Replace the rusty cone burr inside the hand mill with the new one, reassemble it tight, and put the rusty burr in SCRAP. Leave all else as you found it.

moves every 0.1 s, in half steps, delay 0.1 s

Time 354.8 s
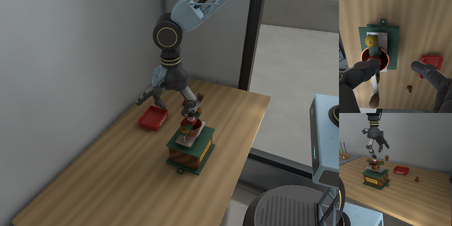C539 R500631417500600500412500548060t500459668i530625657m500542670r470625657e593494409

R576516496
R564518509
R535510509
hold
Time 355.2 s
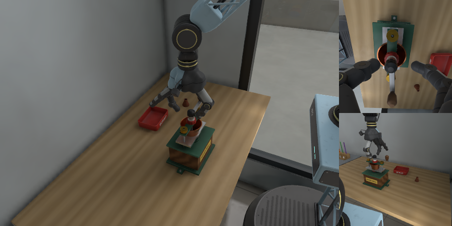C539 R512634418499600500412499548061t500457668i530625657m500542670r470625657e601491408

hold
hold
Rt500501497m500498497
Rt500505492m500495492
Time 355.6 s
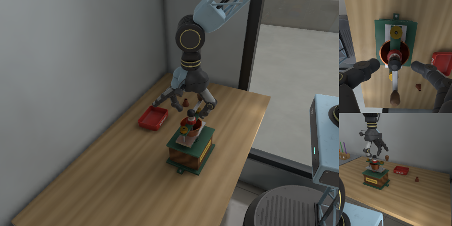C539 R512634418500600500412500548061t500457668i530625657m500542670r470625657e601491408

hold
Rm500496493
Rt500501497m500495496
R500498500500494500500m500495498
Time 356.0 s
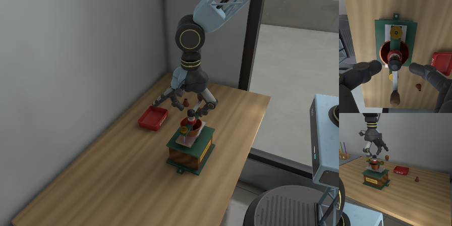C539 R512634418500600500412500548049t500463660i530625657m500535661r470625657e601491408

R501498499500464500500t500501498m500496499
R500500497500430500500t500502499m500495500
R500500500500410500500t500503500m500495500
R499500501500404500500t500504501m500495500
